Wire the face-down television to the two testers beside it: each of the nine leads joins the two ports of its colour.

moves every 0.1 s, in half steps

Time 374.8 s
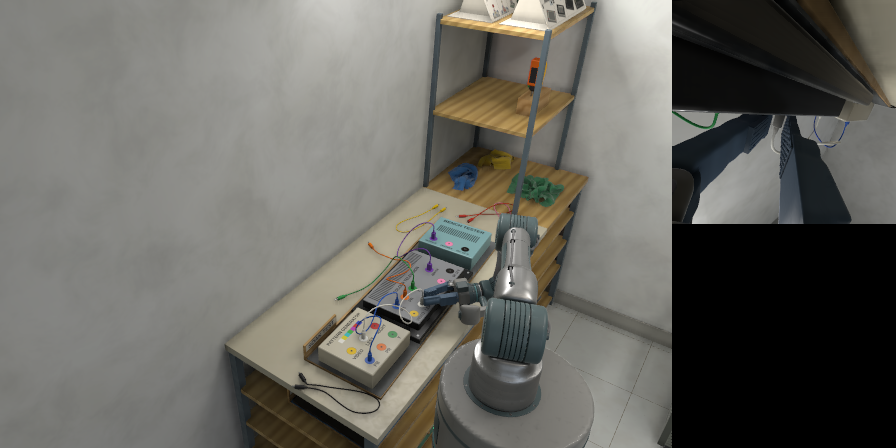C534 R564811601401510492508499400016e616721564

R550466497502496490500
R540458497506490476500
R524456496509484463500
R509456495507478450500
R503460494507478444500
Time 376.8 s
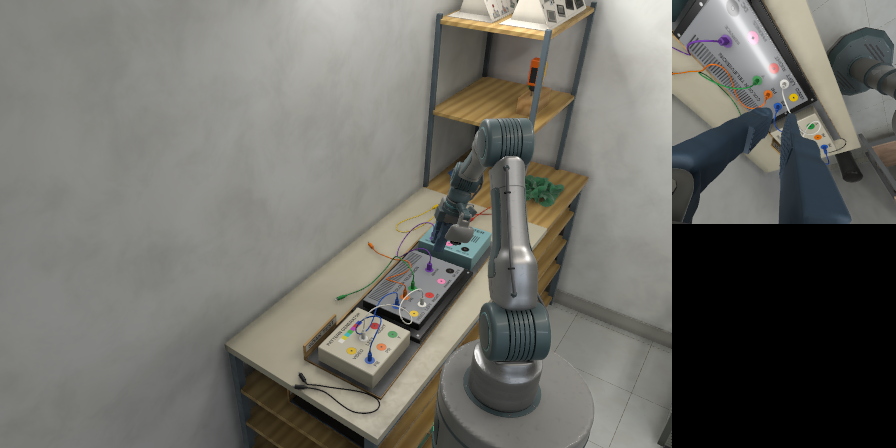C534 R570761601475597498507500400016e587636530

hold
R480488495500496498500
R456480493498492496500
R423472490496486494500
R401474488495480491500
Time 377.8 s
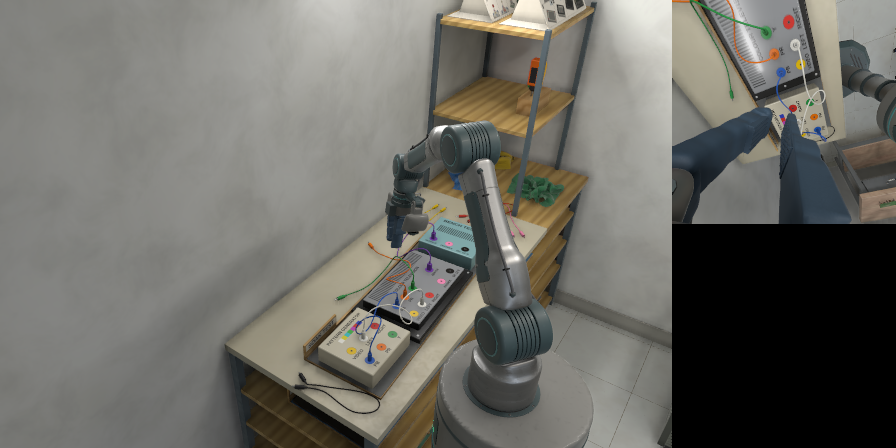C534 R537755598489598487530491405016e568638530

R491496495500496500500
hold
hold
hold
hold
R501498498 B500499500
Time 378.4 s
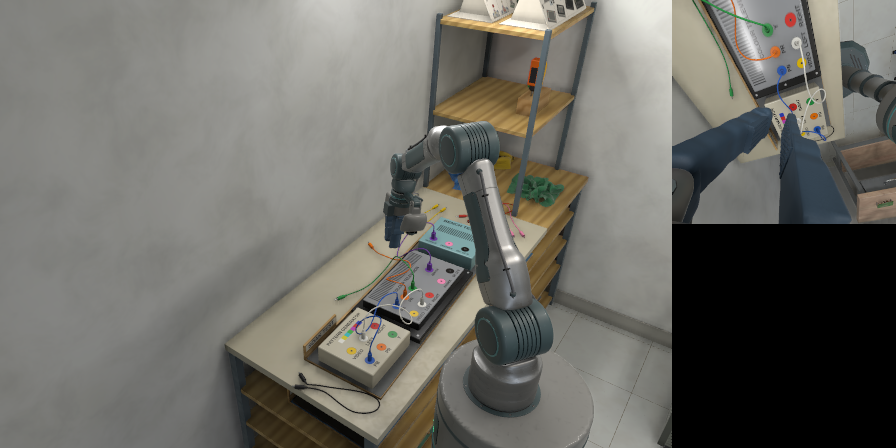C534 R536755598489598487531491405016e567638530

B498495500
B495488500
B493481500
B491475500
B488469500
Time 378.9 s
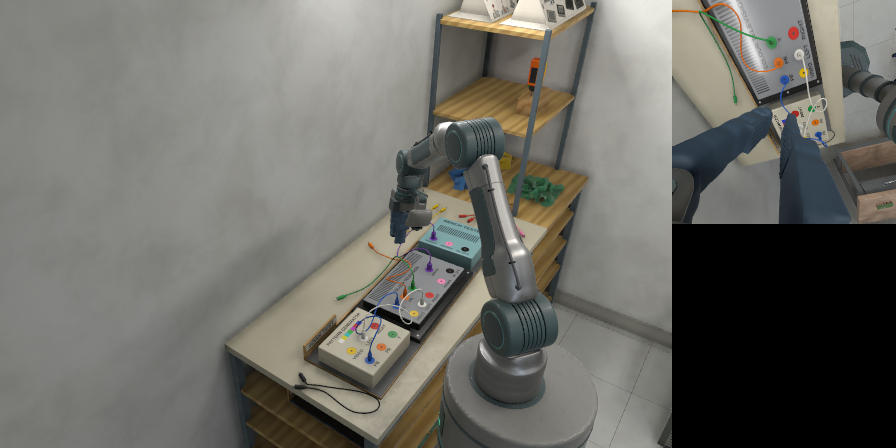C534 R542755605489598487531491405016e572639536

B486463500
B484458500
B482453500
B480448500
B479443500
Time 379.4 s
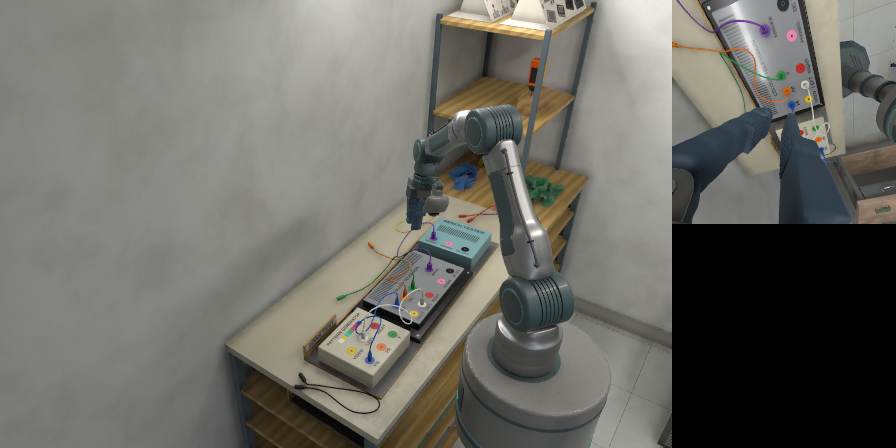C534 R558755624489598487531491405016e587639554

B478439500
B476436500
B475433500
B474431500
B473429500
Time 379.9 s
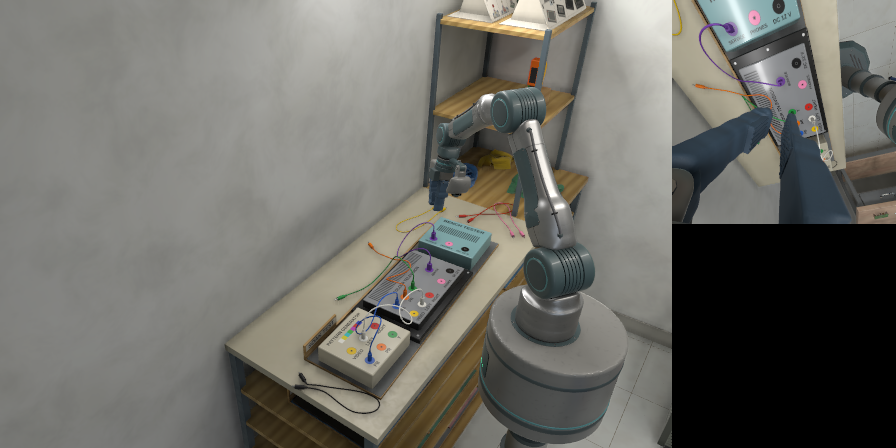C534 R580755652489598487531491405016e609639582

B473428500
B473427500
B473427500
B472427500
B473429500
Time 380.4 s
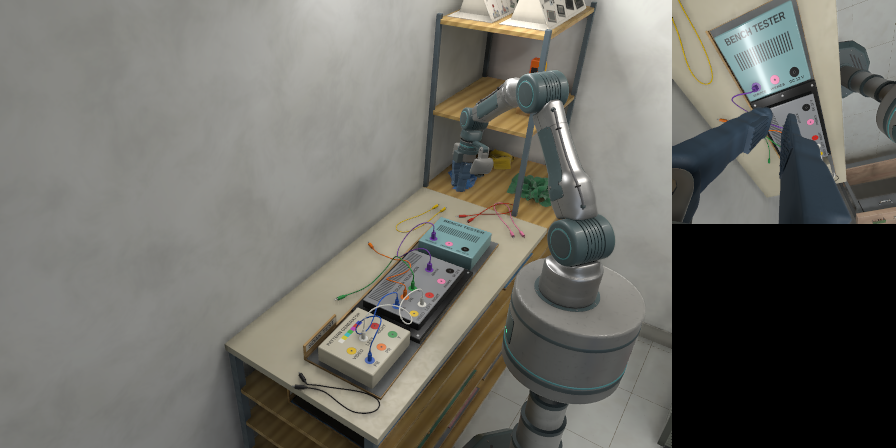C534 R605755683489598487531491405016e634639612

B474431500
B475433500
B476435501
B477439501
B479443500
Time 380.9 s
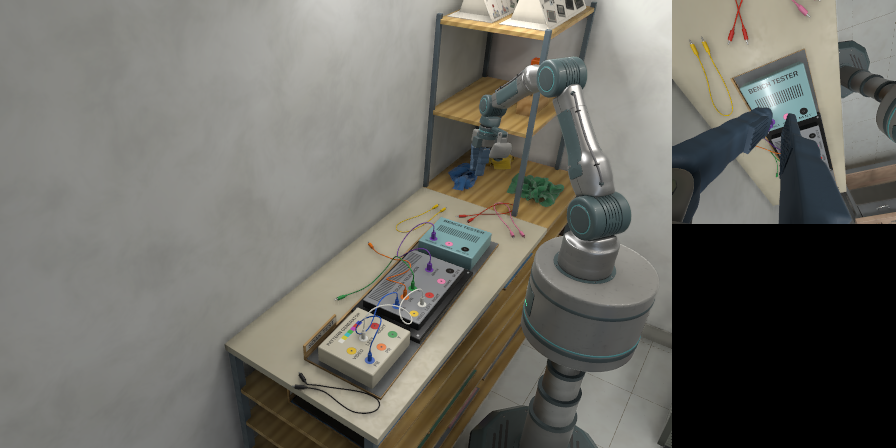C534 R628755711489598486531491405016e657639640

B480448500
B482452500
B484457500
B486463500
B488469500
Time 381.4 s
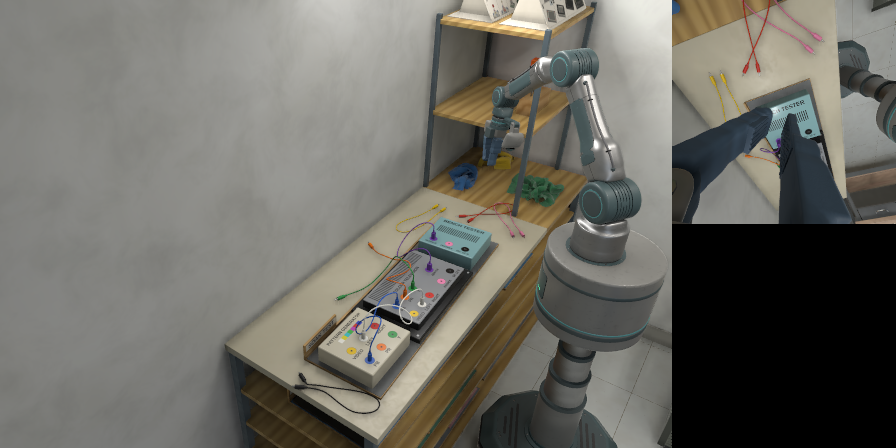C534 R643755729489598486531491405016e673638660

B491475500
B493481500
B495488500
hold
hold
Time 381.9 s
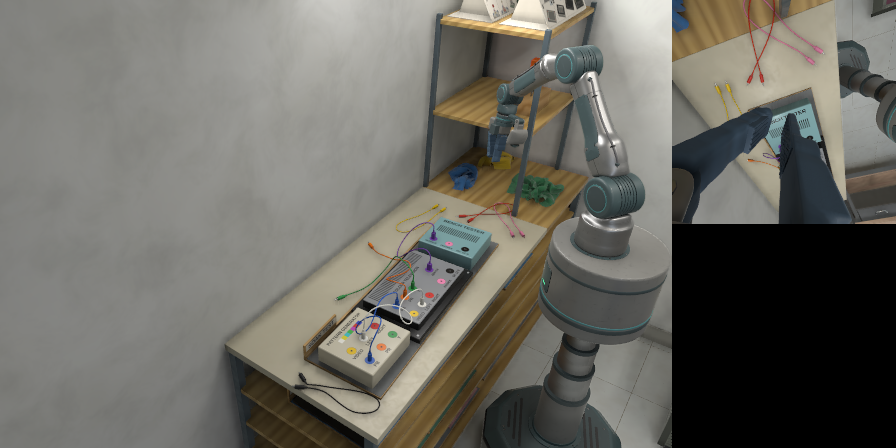C534 R648755735489598486531491405016e679638667

hold
hold
hold
hold
hold
hold
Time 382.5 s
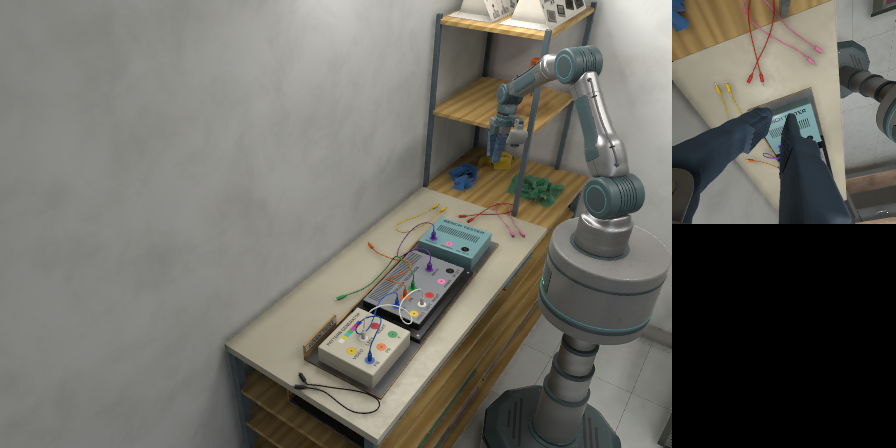C534 R647755735489598487531491405016e679639667

R490516505497492495500
R479540514494482492500
R466578520490470486500
R464604523490462481500
R467624521489458480500
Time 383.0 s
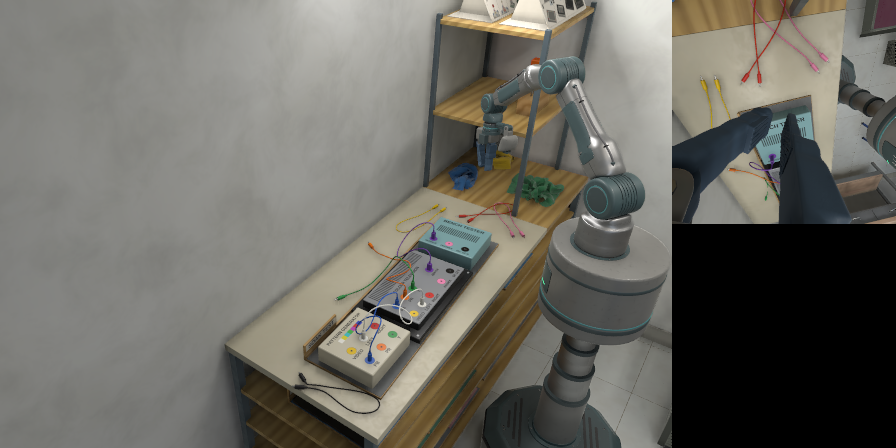C534 R641769739501598479547481414016e670653678

R473630517490460481500
R477634514491468485500
R477636515494478491500
R476634517498490496500
R477626515
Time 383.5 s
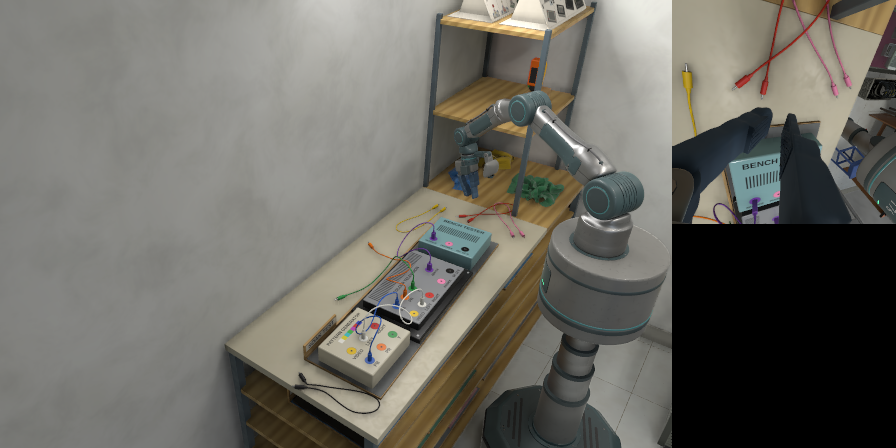C534 R635804744518595473564468430016e657686692

R482602511
R488572508
R495536503
hold
hold
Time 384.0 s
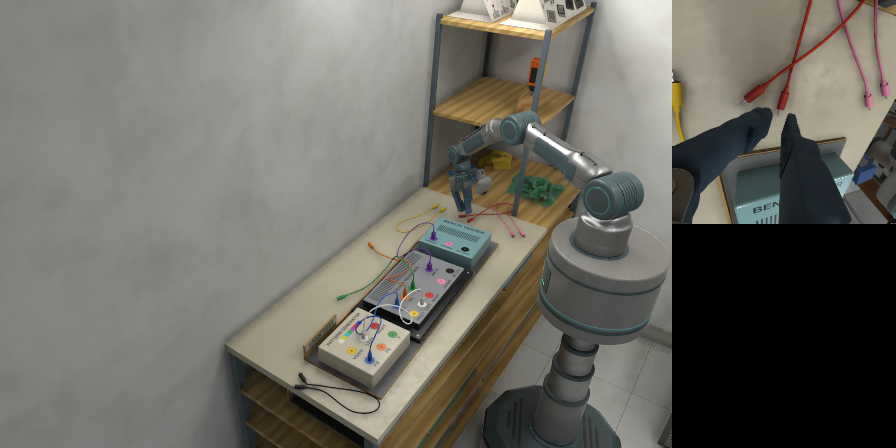C534 R632821746518595474564468430016e654701694

hold
R513508503503500500500
R526518510
R535532509
R532536506
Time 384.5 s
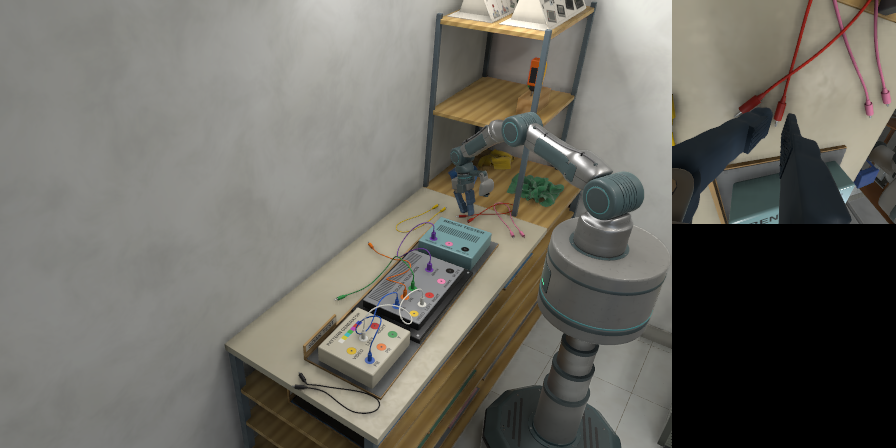C534 R636824748518595475564469429016e656704696

R521536500
R512528495
R507520492
R504516493
hold
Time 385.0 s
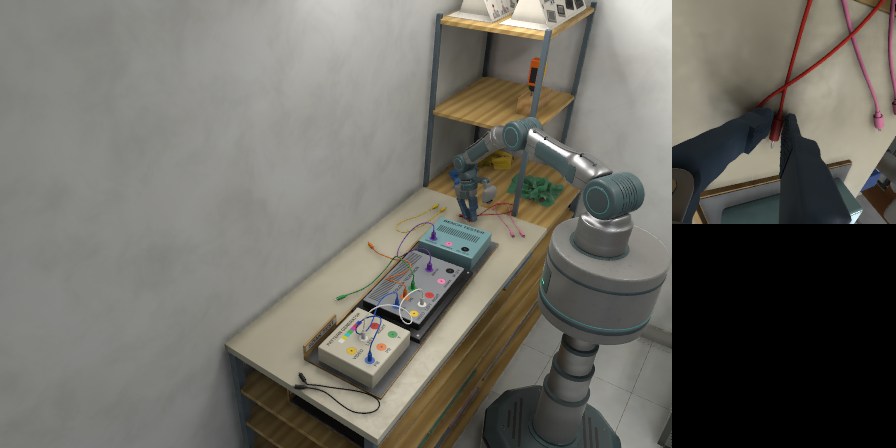C534 R639831747518595475564470429015e657708697

R500506497500500500492
hold
hold
hold
hold
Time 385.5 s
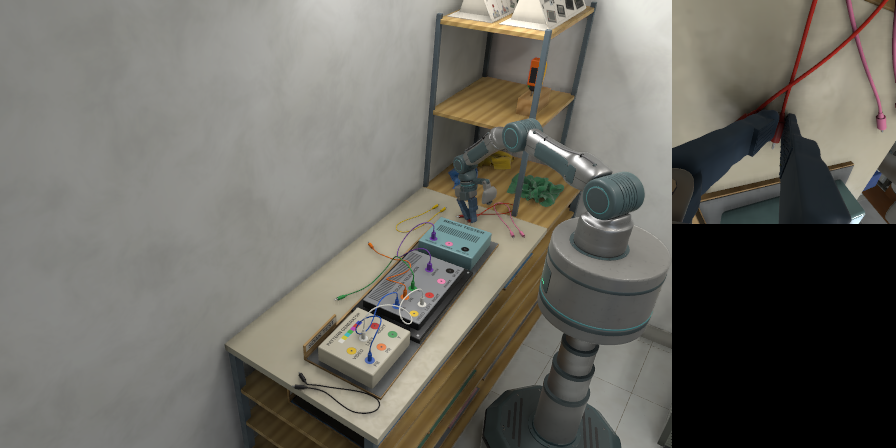C534 R639832747518595475564469429009e657709697

R503500497500500500497
R501496496
R501484493
R499464489
R500426482501500498500
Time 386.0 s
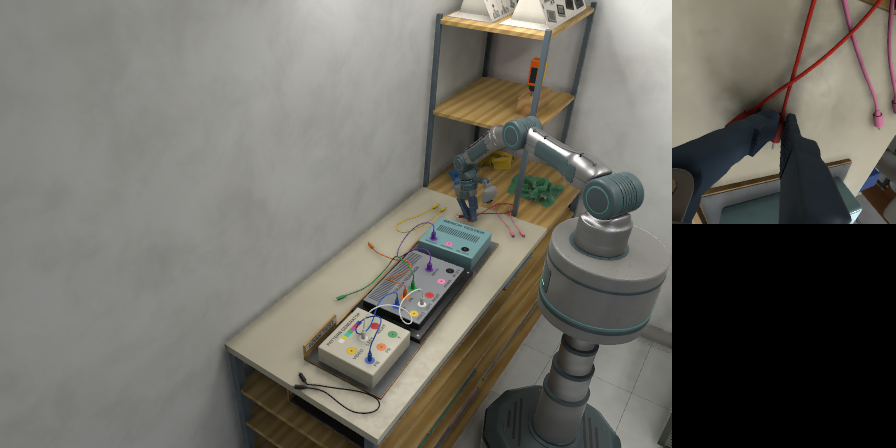C534 R638830747518595475564469429009e657706696

R502396473501500496500
R505388470501498493500
R505404473502498491500
R503442481501500493500
R502476491
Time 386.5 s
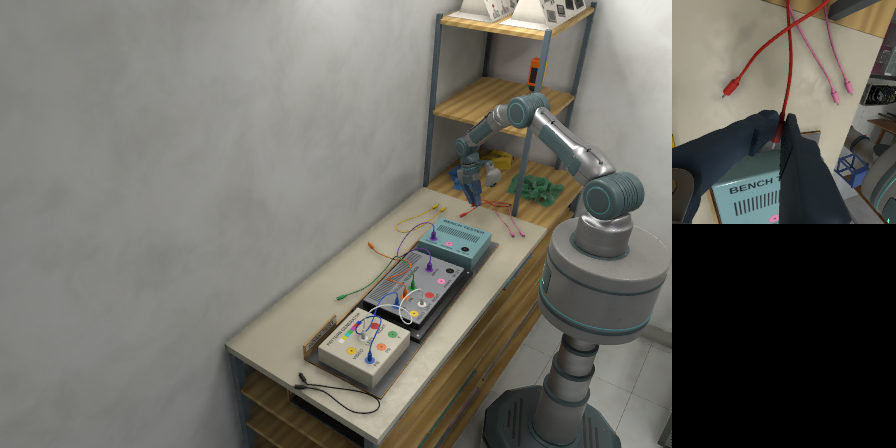C534 R639808741523595478563468429009e656684691

hold
hold
hold
hold
hold
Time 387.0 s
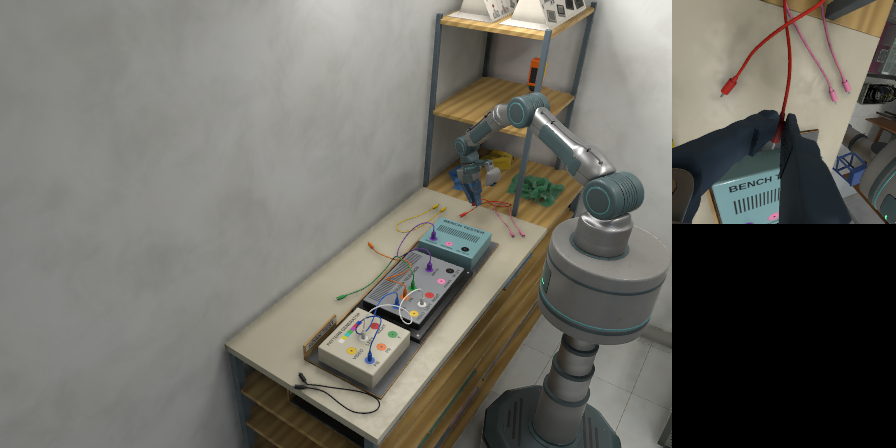C534 R639808741524594477562467429008e656684691

hold
R498470493500504500506
R496440486500510500500
R493400475502524501500
R490376465502540501500
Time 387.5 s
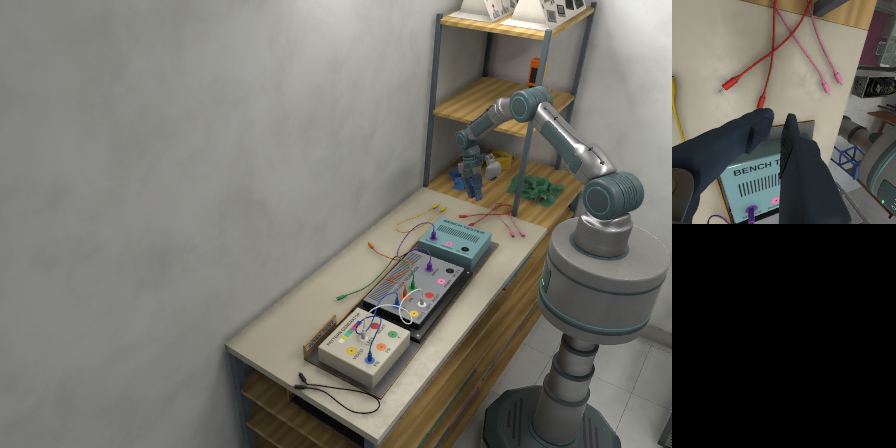C534 R638797738522594475556467424015e657676688

R486358465500552500500
R486354463500558500500
R484354461499562502500
R484354458499562502500
R484354457498562501500
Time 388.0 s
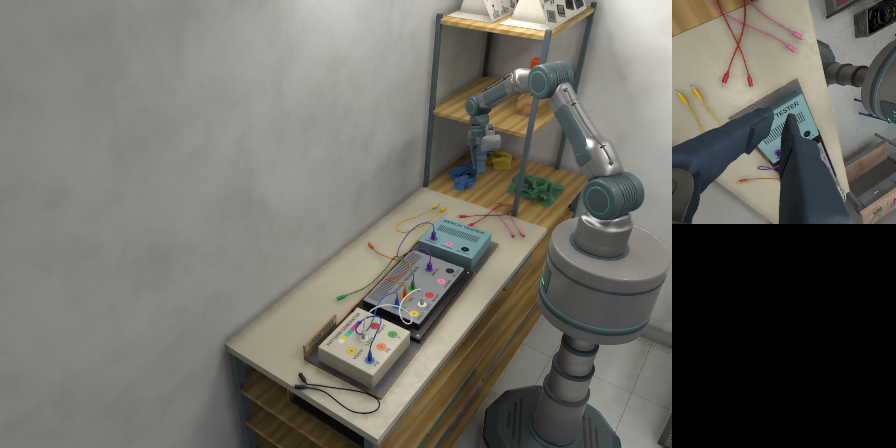C534 R634761730507595469513469406015e665651675

R482354457498562502500
R480354455498562502500
R480354451498562502500
R478356449498562500500
R478358448500562500500
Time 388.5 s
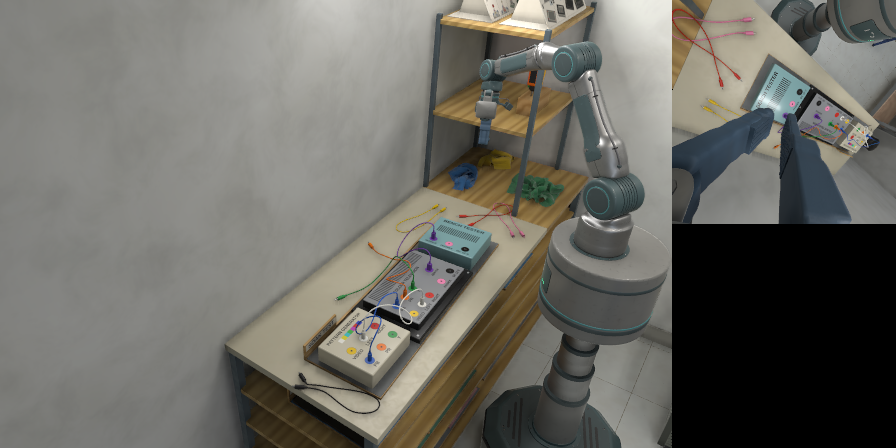C534 R629725719489595470462469413015e674632656

R476360445501562502500
R478362441499562503500
R476366436500562503500
R471370432499560501500
R468378421499560502500
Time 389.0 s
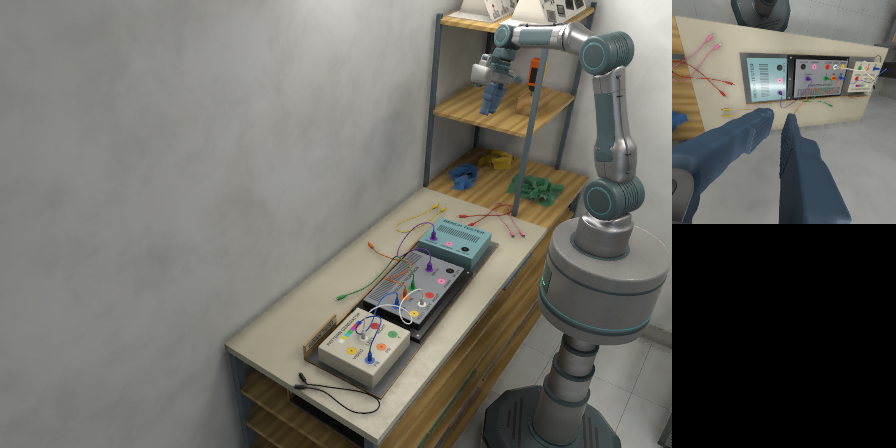C534 R622691704475595481422469445015e683619632

R465386414499560502500
R463404402501560503500
R460426394501560503500
R459452387499556502500
R456470386499554504500
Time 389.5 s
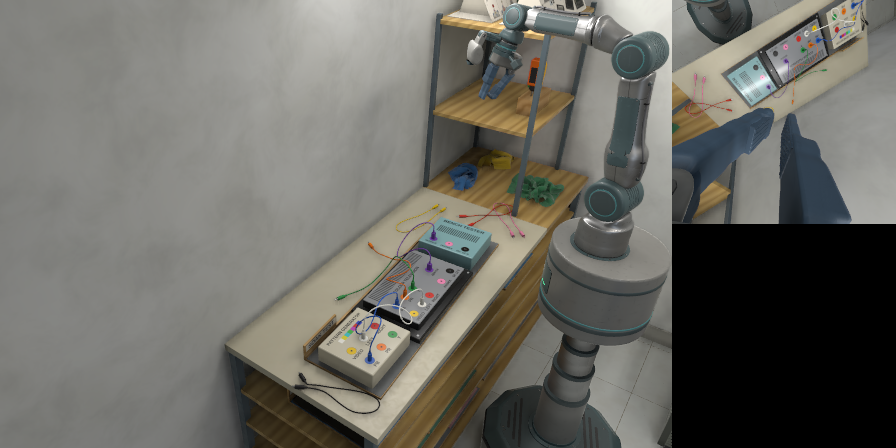C534 R612669679469595497405469491015e694614609

R457484390498550504500
R461490392498548502500
R462496399498546502500
R462500401500544502500
R463502402499542502500
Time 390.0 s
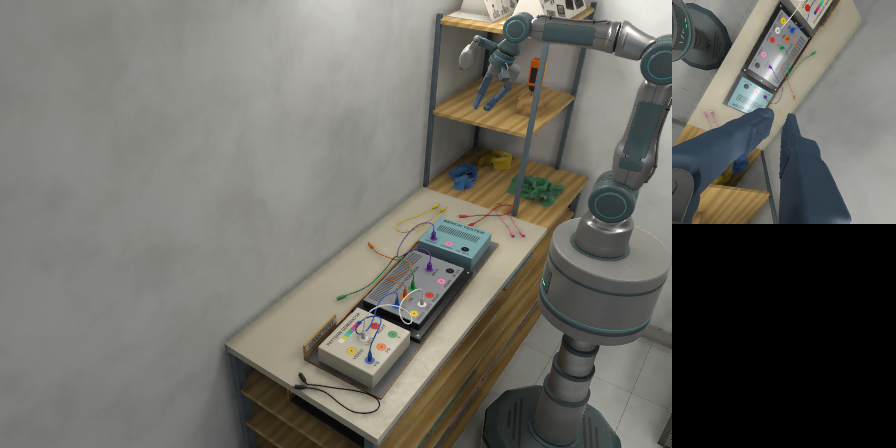C534 R602668653470595511410468531015e704614600

R465504400499540503500
R462508394498534501500
R458510386498526501500
R454514378498516501500
R454516377
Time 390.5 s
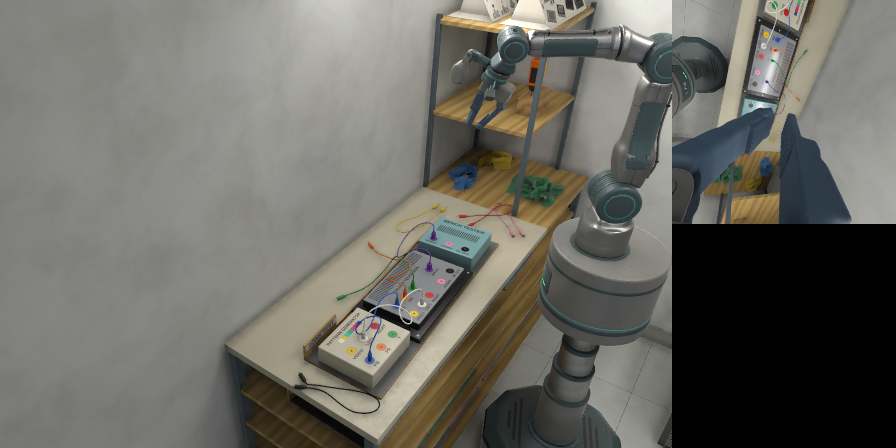C534 R591670625474594520422467553015e703614603

R464514396
R474510425496500501500
R489506461
hold
R503498500
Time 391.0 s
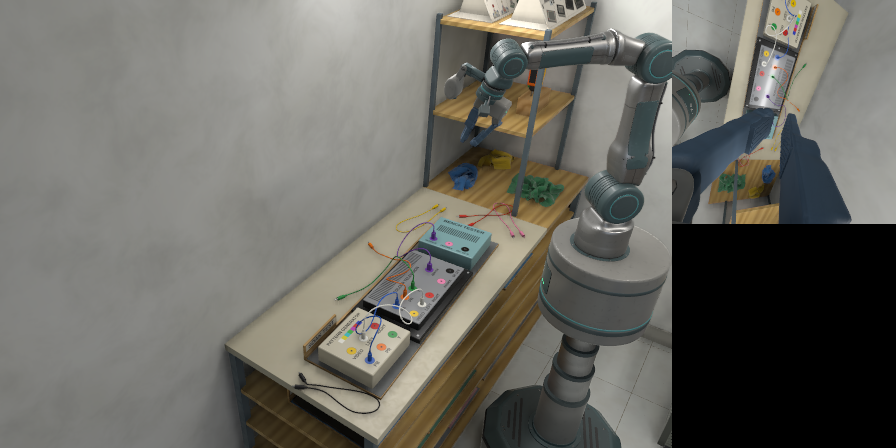C534 R585673608474595519423468554015e697614603

hold
hold
hold
R504498502
R505498504
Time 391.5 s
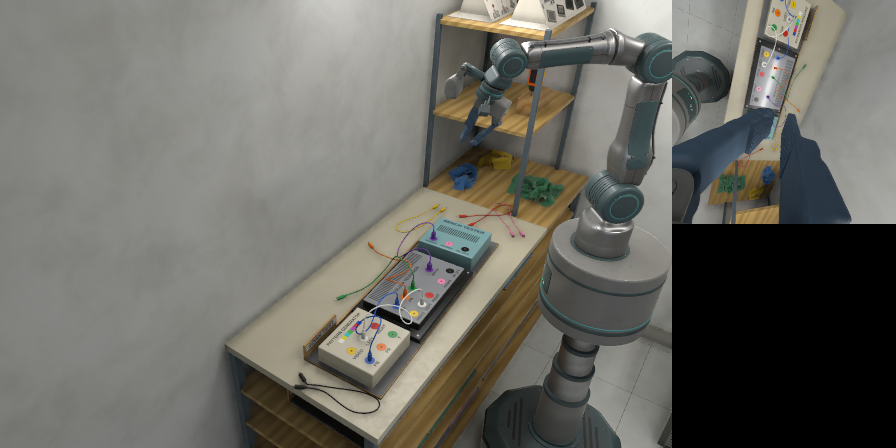C534 R585673608474595518423468555015e697614603

hold
hold
hold
R511502522501496502500
R518506546501492502500
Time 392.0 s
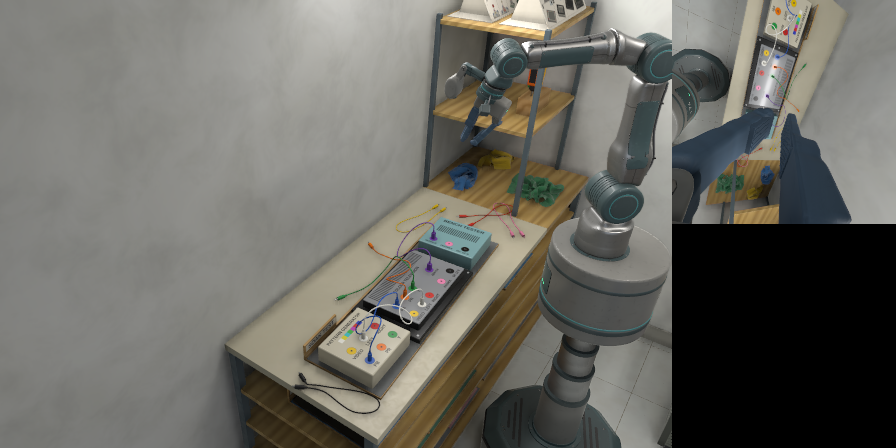C534 R586673611473595518422467553015e698614603

R527512571500482500500
R532518584500470500500
R532528586501462502500
R532536581503460501500
R529544575503458501500
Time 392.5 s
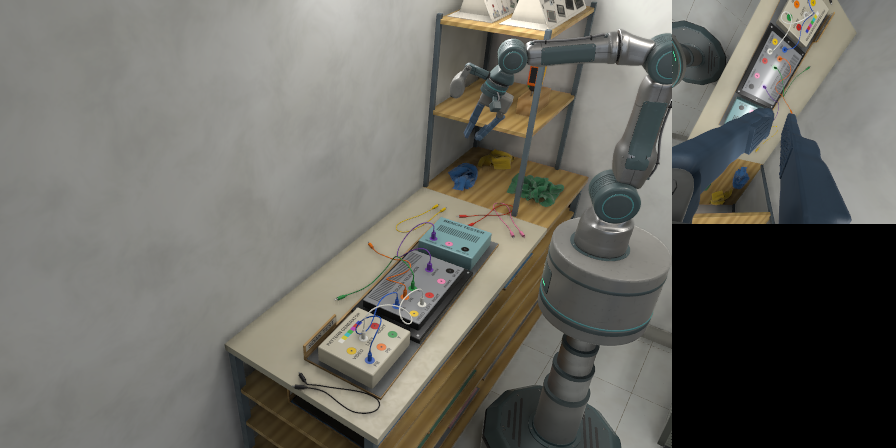C534 R593681631469594509410467529015e705614602

R528548571502458499500
R527552567502458499500
R525556564502458500500
R526560563502458502500
R525564563502458502500
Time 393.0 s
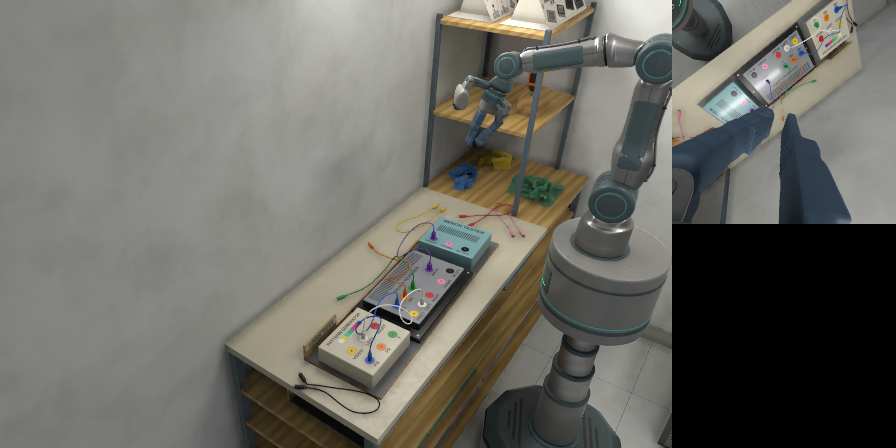C534 R599695649466594497406466494015e701614602

R526568561502456500500
R526572561502454500500
R525578562502452500500
R527584563502450501500
R528592563502446501500
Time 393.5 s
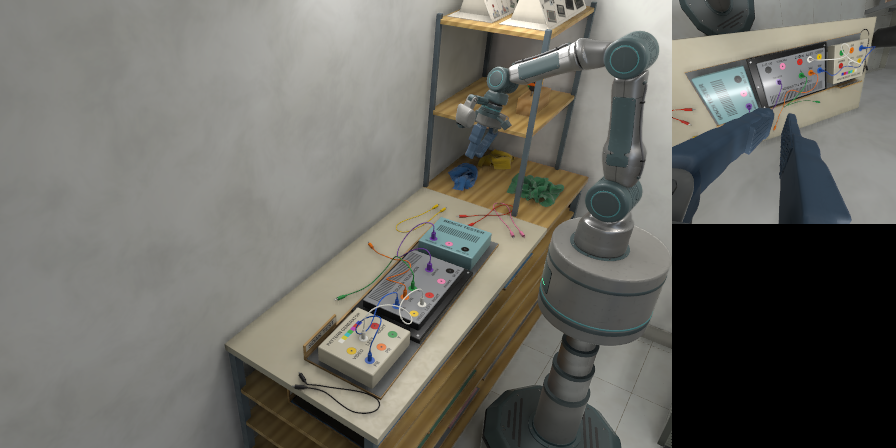C534 R605716665469594483417465456015e688615613

R529598566502444501500
R530604567503442499500
R530608567503440500500
R530610568503438500500
R530612567501438502500
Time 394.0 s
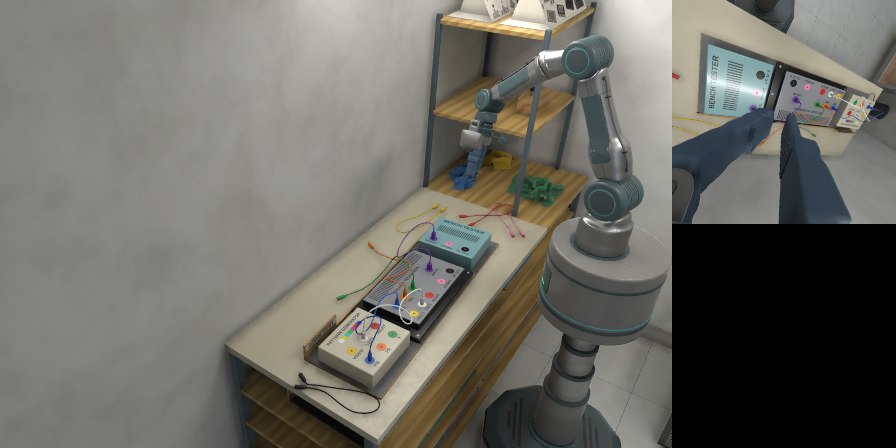C534 R612743683481593469451464420015e672624639

R530612567503438500500
R532612567503438501500
R530612568503438501500
R530612568502438501500
R530612570504438501500
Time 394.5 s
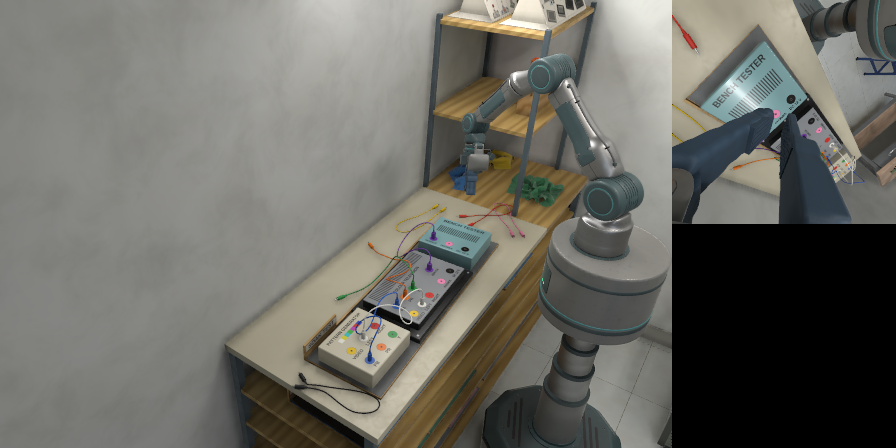C534 R619773701498593463501463407015e659644665

R530610572504438502500
R530608574504438500500
R530608578504440501500
R530606579504448501500
R532604582504458501500
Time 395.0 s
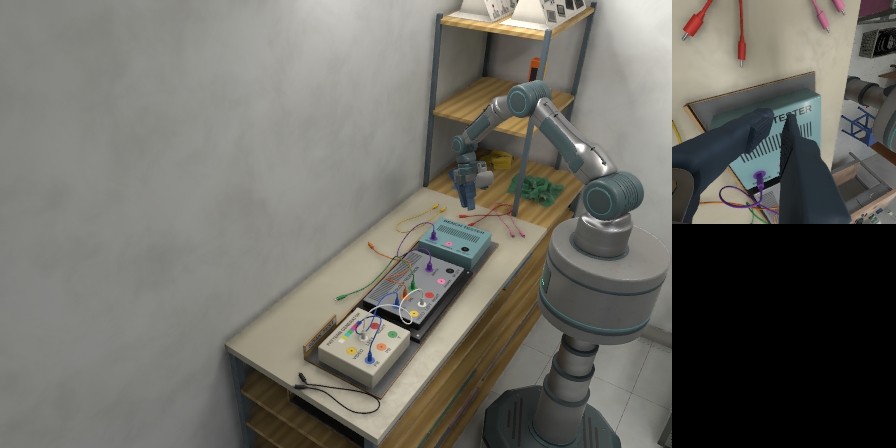C534 R627802720514593466546463419015e652671683

R530600582504474500500
R528592582504488500500
R523572567
R517548550
R508520527
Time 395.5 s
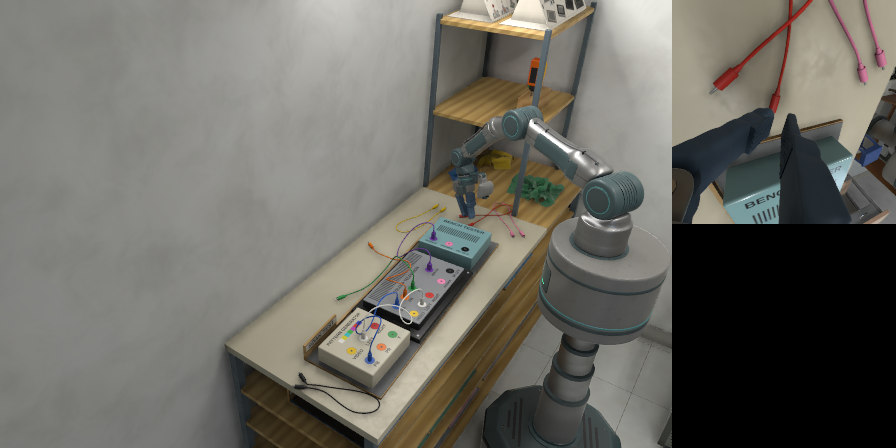C534 R633821737517593467553464423015e654697693

R503504509503500499500
hold
R499496497
hold
hold
R499496497
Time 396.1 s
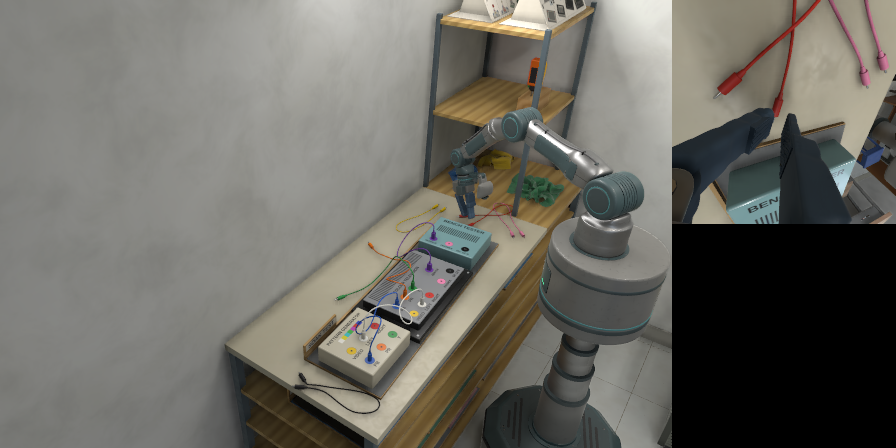C534 R633822738517593468553464423015e654698694

R499494494
hold
hold
hold
R511508505
R518520509499502502500
